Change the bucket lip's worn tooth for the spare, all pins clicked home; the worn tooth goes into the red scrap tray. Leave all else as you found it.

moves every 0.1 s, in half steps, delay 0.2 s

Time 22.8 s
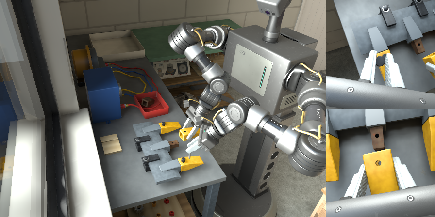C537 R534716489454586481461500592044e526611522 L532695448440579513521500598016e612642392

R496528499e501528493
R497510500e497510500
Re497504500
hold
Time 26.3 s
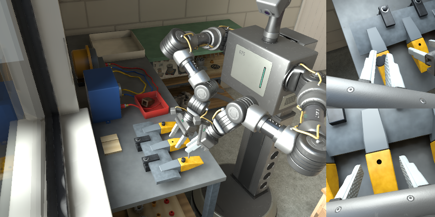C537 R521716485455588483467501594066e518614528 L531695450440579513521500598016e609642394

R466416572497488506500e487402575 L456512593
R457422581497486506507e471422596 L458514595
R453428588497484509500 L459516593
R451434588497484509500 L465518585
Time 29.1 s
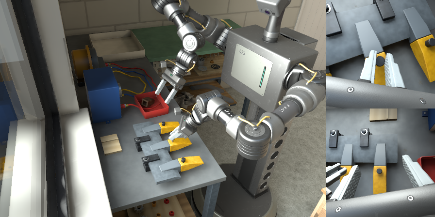C537 R505683518450581469448500585076e507587571 L517712484439578513521500598016e579654417

L499530499
L499526499
R499500499
L499520499500500497500
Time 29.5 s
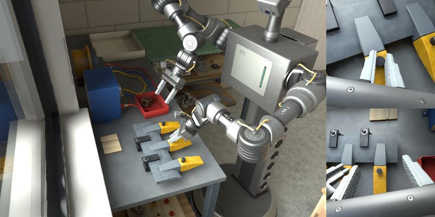C537 R505683518450581469448500585076e507587571 L517716484439578513521500598016e580656417

L499518499
L499514499
L499510499
L500504500
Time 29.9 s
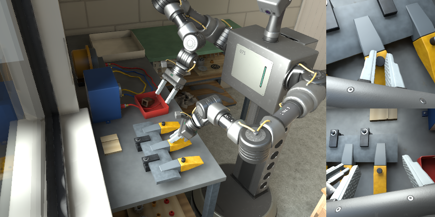C537 R505683518450581469448500585076e507587571 L517716484438578513521500598016e581657416

L500500500
L500498500
L500496500
hold
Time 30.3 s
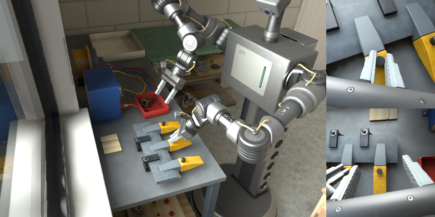C537 R505683517450581469448500585076e508587571 L517716484439578513521500598016e580656417

hold
L500496500500500500529
hold
hold
hold
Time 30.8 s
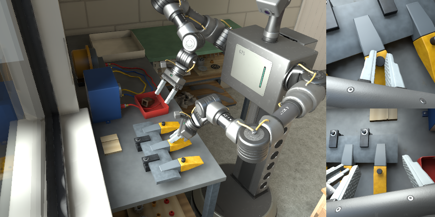C537 R505683517450581469448500585076e508587571 L517716484440579513521500598016e580656417

hold
hold
L504494498
L508482497
L518462492500500500510
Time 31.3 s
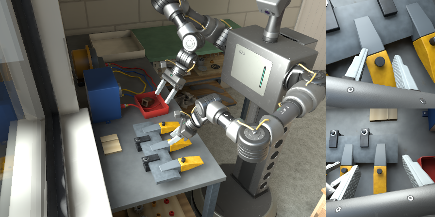C537 R505683517450581469448500585076e508587571 L517716484440579513521500598045e580656417

L528440485
L539422470500500500523e517408470
L549416450e538392453
L556418434499500499507e560400444
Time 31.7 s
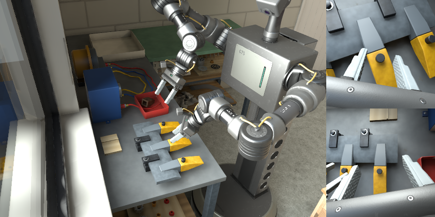C537 R505683517450581469448500585076e508587571 L520708482440579513521500598062e581646414

L557422427
L547436435
L537452449
L522472471
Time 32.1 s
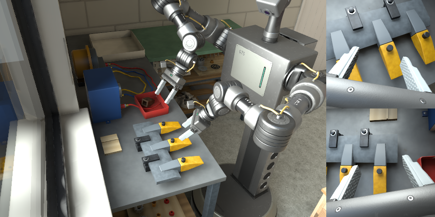C537 R505683517450581469448500585076e508587571 L530692470440579513521500598075e594631403

hold
L501496499500500500500
hold
hold
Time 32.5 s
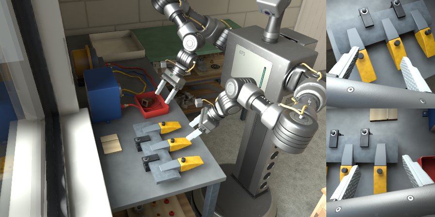C537 R505683517450581469448500585076e508587571 L534687465440579513521500598075e598628400

hold
hold
hold
hold
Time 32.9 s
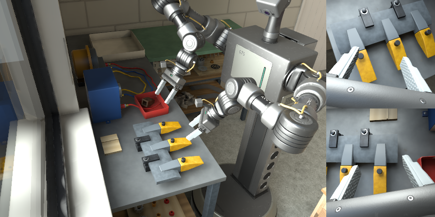C537 R505683517450581469448500585076e508587571 L534687465440579513521500598075e598628400

hold
hold
hold
L500500500
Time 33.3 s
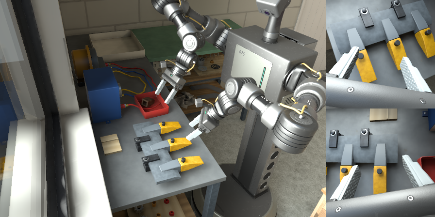C537 R505683517450581469448500585076e508587571 L534687465440579513521500598075e598628400

done
